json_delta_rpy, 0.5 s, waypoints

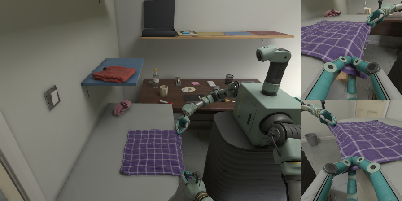R 402 -174 780, 35 91 -21, 79 -40 -45, 0, tips 0 -4 148, 7 4 149, -10 7 148. L 404 158 780, 33 -92 -21, -80 -39 45, 1, tips 0 5 149, 7 -5 150, -11 -6 148. Base. Camera 535 768 1543, 5 -88 -48, -100 -5 -2

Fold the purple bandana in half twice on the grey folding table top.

{"right": {"position": {"x": 0.2, "y": 0.0, "z": 0.0}, "grip": 0.27, "thumb": {"thumb_x": 0.0, "thumb_y": 27.7, "thumb_z": -19.4}, "index": {"index_x": -33.1, "index_y": -20.0, "index_z": -30.4}, "middle": {"middle_x": 33.8, "middle_y": -20.1, "middle_z": -28.4}}, "left": {"position": {"x": -0.3, "y": 0.5, "z": -0.1}, "grip": 0.28, "thumb": {"thumb_x": 0.0, "thumb_y": -29.9, "thumb_z": -20.9}, "index": {"index_x": -35.0, "index_y": 20.6, "index_z": -31.9}, "middle": {"middle_x": 33.1, "middle_y": 19.3, "middle_z": -27.9}}}
